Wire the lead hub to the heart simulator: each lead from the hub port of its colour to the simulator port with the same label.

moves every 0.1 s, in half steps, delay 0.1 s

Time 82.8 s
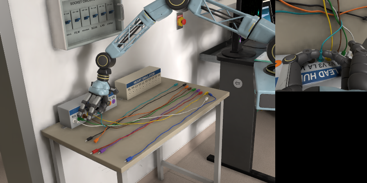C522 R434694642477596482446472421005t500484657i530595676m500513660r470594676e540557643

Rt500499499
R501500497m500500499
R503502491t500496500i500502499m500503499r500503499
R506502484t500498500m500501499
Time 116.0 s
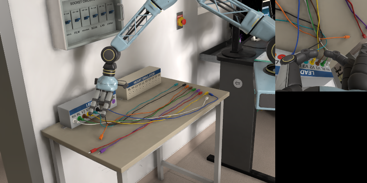C522 R445683622484597483489481402015t500479658i530625657m500518660r470625657e544543635

R483502379511442498500
R483502379511444498500
R483504379510444501500
R483506381510444501500
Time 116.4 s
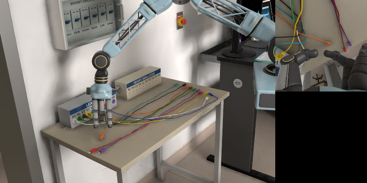C522 R441684598492599485528488405015t500479658i530625657m500518660r470625657e537547624

R484504390509448499500
R485504399509454499500
R491504415507464500500
R494502430504474499500
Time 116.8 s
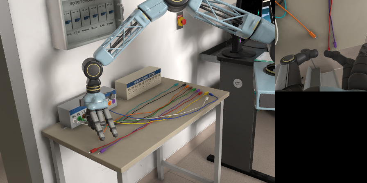C522 R438685576497599490560493420015t500479658i530625657m500518660r470625657e531552612

R494502448503486501500
R494502463
R497500478500500500500
R499500488
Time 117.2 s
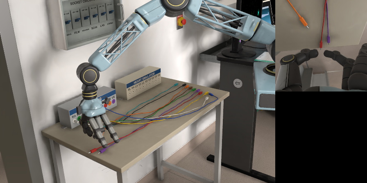C522 R437685567498600491567495426015t500479658i530625657m500518660r470625657e530554607

hold
hold
hold
R502520506496500498500
R502542511493500493500
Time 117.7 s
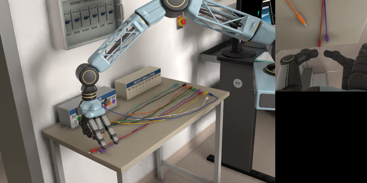C522 R437685565499600491567494426015t500479658i530625657m500518660r470625657e529555607

R505556514492500491500
R501550509491500494500
R503540505
R502534503497500499500
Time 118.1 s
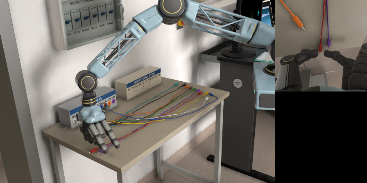C522 R438694567503599486566488426015t500479658i530625657m500518660r470625657e527563610

R501526502
R500516500
R498508504
R493502507
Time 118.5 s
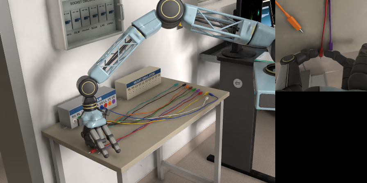C522 R438700568504599485566486426015t500479658i530625657m500518660r470625657e525567611

R489500512504500502500
R487500513506500506500
R489498512510500508500
R491500511510500508500
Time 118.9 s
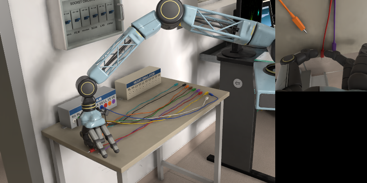C522 R436700570502599487567489426015t500479658i530625657m500518660r470625657e525567610

R498506504506500506500
R504510495
R506508494
R502504496
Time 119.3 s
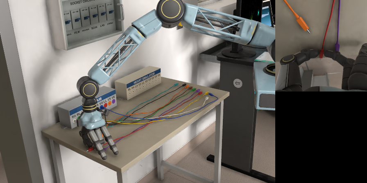C522 R435701571498600491567495426015t500479658i530625657m500518660r470625657e525565608

hold
Rt500505500m500497500
Rt500506500m500495500
Rt500506500
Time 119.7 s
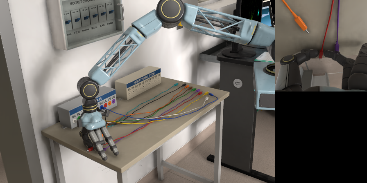C522 R435701570499600491567494426014t500480658i530625657m500517660r470625657e525565608

Rt500505500m500496501
Rt500500499m500499499
Rt500502498i500497503m500495497r500497503
Rt500504496i500492506m500491494r500492507
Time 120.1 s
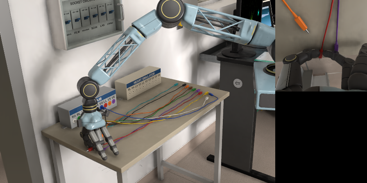C522 R435701570499600491567494426007t500484659i530625657m500515661r470625657e525565608

Ri500491508r500491508
Rt500505497i500492506m500492496r500491507
Ri500492506m500492497r500491507
Ri500492506r500492505
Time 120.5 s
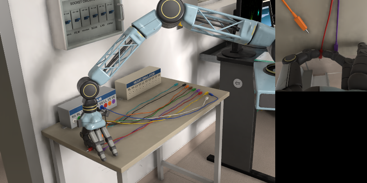C522 R435701570499600491567494426005t500484657i530616664m500513658r470616664e525565608

Ri500492505r500492505
Rt500505497i500492505r500495503
Rr500493504
Ri500492505r500493504
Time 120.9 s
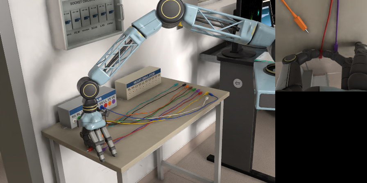C522 R436701570499600491567494426005t500484657i530610668m500513659r470607671e525566608

hold
R501502502t500507497m500490495
R501496502t500511494i500494504m500483491
R499486503t500513492i500494504m500480488r500499500
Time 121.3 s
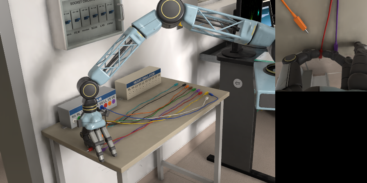C522 R436701570499600491567494426005t500484657i530609669m500513659r470601674e525566608

R499470503t500514492i500494503m500479488r500498501
R501454504501502502500i500497502r500498501
R505436511498512501500i500498501r500497501e521448503
R511426527496522501500i500497502
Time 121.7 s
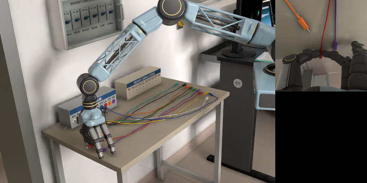C522 R436696571498600491566495425004t500485658i530603673m500513659r470599675e527562608

R517418551493532500500i500498501m500479487
R524422575493540500500r500498501
R530434598492546498500
R536450611492548498500
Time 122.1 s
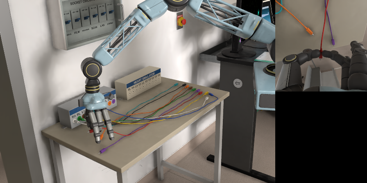C522 R439681580495599488550492414004t500485658i530601674m500513659r470596676e534547614

R537468620490548500500i500499500
R539482623490548499500
R538494624490548499500
R536504625490548499500i500497501
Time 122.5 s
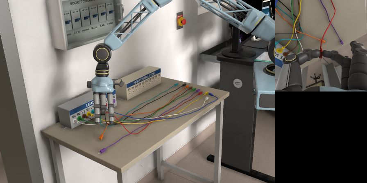C522 R446673602491598484518486403004t500485658i530600674m500513659r470595676e545537627

R533512627490548499500
R530520627490548499500i500496502
R525530623492548498500
R519540618492548498500
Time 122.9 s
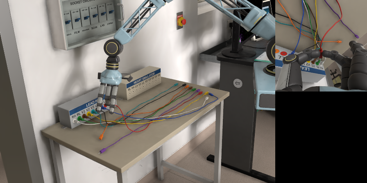C522 R453675628485597482485479403004t500485658i530597675m500513659r470595676e552534640

R509548607493544500500
R501554591493540500500
R494554569496530501500
R487552549497520502500
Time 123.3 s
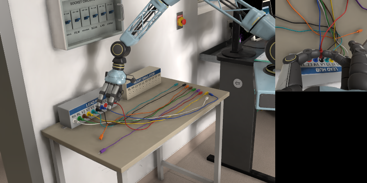C522 R455684649480596482456474414004t500485658i530595676m500513659r470595677e554540650

R485542532
R487530521500504500500
R491516511
R492504506
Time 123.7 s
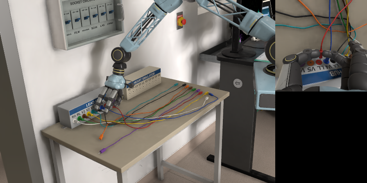C522 R453693657478596482448473419004t500485658i530595676m500513659r470595677e551548655

R495500503
R498500501501500502500
R500500500
hold
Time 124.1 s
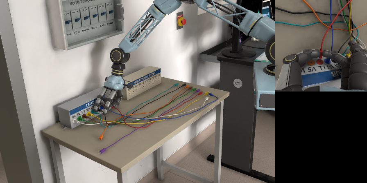C522 R451694658477596482448473419004t500485658i530595676m500513659r470595677e551549655

hold
hold
R500500500
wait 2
R498500501499500498500
R498498504498502497500
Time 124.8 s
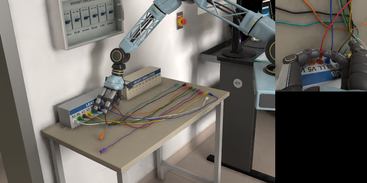C522 R451694658477596483448473419004t500485658i530595676m500513659r470595677e551549655

R494498506498504497500
R493498507
R493500507
R491500508
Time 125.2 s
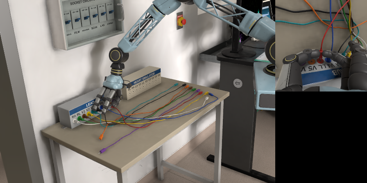C522 R450694659479596482446473420004t500485658i530595676m500513659r470595677e550551655

R490500509e493506497
R488500511e494508499
R488500508e494508499
R491500508e498506501
